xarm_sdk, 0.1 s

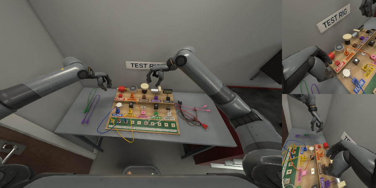R 559 -74 260, -20 21 -96, 65 76 3, 36, tips 17 20 124, 26 73 125, 6 73 124, -13 40 67. L 575 225 203, -19 -19 -96, -92 38 10, 22, tips 17 -28 123, 25 -66 124, 6 -66 124, -13 -40 67. Base. Head 0 49. Camera 129 0 642, 66 0 -75, 0 -100 0
right.set_servo_cartesian([558.6, -74.0, 259.8, 178.2, -16.7, 140.1])
right.set_gripper_position(323)
right.move_thumb(16.6, 20.1, 123.6)
right.move_index(25.9, 73.1, 124.7)
right.move_middle(5.6, 73.1, 124.2)
right.move_ring(-13.1, 40.0, 66.7)
left.set_servo_cartesian([574.6, 225.1, 203.4, 173.9, -14.5, -110.9])
left.set_gripper_position(194)
left.move_thumb(16.8, -27.6, 123.4)
left.move_index(25.3, -66.2, 124.5)
left.move_middle(5.6, -65.9, 124.5)
left.move_ring(-13.1, -40.2, 66.5)
base.move(0.0, 0.0, 0.0)
head.move(0.0, 48.6)

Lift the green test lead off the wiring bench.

right.set_servo_cartesian([557.6, -75.7, 269.9, 178.1, -17.4, 139.9])
right.set_gripper_position(322)
right.move_thumb(16.7, 19.9, 123.6)
right.move_index(25.5, 73.2, 124.6)
right.move_middle(5.6, 73.2, 124.2)
right.move_ring(-13.3, 40.1, 65.9)
left.set_servo_cartesian([585.9, 240.7, 200.4, 171.7, -12.5, -101.4])
left.move_thumb(16.7, -27.3, 123.5)
left.move_index(25.0, -66.5, 124.4)
left.move_middle(5.6, -66.1, 124.4)
left.move_ring(-13.2, -40.3, 66.5)
